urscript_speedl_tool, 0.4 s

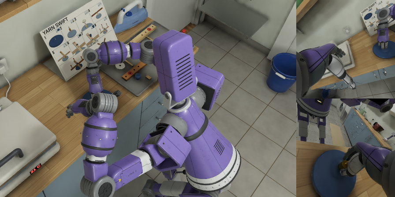R -142 1396 1047, 0 100 -1, 25 -1 -97, 34, tips 15 22 124, 23 71 125, 6 71 126, -10 40 66. L -155 1129 741, 0 100 0, 87 0 -50, 96, tips 15 12 123, 21 -106 124, 4 -106 125, -13 -107 122. Base. Camera 1465, 6 80 60, 100 -8 0

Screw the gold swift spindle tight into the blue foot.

speedl(in_tool([0.000, 0.000, 0.000, 0.00, -0.01, 0.03]), a=5) # right
rq_move(194) # right
set_thumb([0.000, 0.014, 0.000]) # right
set_index([0.000, -0.012, 0.000]) # right
set_middle([0.000, -0.015, 0.000]) # right
set_ring([0.000, 0.000, 0.000]) # right
speedl(in_tool([0.000, 0.000, 0.000, 0.00, 0.00, 0.00]), a=5) # left
rq_move(0) # left
set_thumb([0.000, 0.000, 0.000]) # left
set_index([0.000, 0.000, 0.000]) # left
set_middle([0.000, 0.000, 0.000]) # left
set_ring([0.000, 0.000, 0.000]) # left
set_base([0.000, 0.000, 0.000])
